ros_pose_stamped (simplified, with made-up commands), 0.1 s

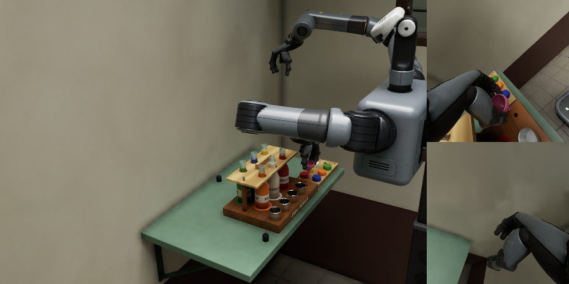R 629 -344 404, 0 0 -100, 97 -23 0, 50, tips 16 13 124, 27 80 125, 6 80 124, -13 40 66. L 383 -122 129, 0 2 -100, 9 100 2, 39, tips 16 -18 124, 26 -72 125, 6 -74 125, -14 -43 56. Base. Camera -300 1356 960, 56 -72 -41, -81 -59 -5
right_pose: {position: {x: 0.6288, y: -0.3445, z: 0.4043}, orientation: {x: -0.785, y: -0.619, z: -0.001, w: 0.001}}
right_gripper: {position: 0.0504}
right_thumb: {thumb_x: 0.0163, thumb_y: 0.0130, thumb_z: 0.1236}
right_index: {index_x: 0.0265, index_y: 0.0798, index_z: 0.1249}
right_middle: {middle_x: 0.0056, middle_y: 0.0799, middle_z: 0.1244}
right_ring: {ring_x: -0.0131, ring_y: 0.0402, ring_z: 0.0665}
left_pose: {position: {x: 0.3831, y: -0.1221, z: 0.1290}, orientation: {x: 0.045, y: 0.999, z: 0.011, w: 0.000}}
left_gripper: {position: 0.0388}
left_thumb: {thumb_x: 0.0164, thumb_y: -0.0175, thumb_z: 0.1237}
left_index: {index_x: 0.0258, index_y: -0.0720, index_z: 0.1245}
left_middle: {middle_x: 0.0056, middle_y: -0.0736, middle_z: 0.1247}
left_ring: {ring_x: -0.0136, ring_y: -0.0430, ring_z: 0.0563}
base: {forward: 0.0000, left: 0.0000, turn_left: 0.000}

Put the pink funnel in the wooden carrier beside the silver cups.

right_pose: {position: {x: 0.6285, y: -0.3449, z: 0.4045}, orientation: {x: -0.785, y: -0.619, z: -0.001, w: 0.001}}
right_gripper: {position: 0.0502}
right_thumb: {thumb_x: 0.0164, thumb_y: 0.0129, thumb_z: 0.1236}
right_index: {index_x: 0.0270, index_y: 0.0799, index_z: 0.1249}
right_middle: {middle_x: 0.0056, middle_y: 0.0794, middle_z: 0.1244}
right_ring: {ring_x: -0.0131, ring_y: 0.0402, ring_z: 0.0666}
left_pose: {position: {x: 0.3815, y: -0.1147, z: 0.1189}, orientation: {x: 0.054, y: 0.998, z: 0.015, w: -0.001}}
left_gripper: {position: 0.0238}
left_thumb: {thumb_x: 0.0170, thumb_y: -0.0283, thumb_z: 0.1217}
left_index: {index_x: 0.0258, index_y: -0.0673, index_z: 0.1236}
left_middle: {middle_x: 0.0056, middle_y: -0.0683, middle_z: 0.1231}
left_ring: {ring_x: -0.0134, ring_y: -0.0431, ring_z: 0.0563}
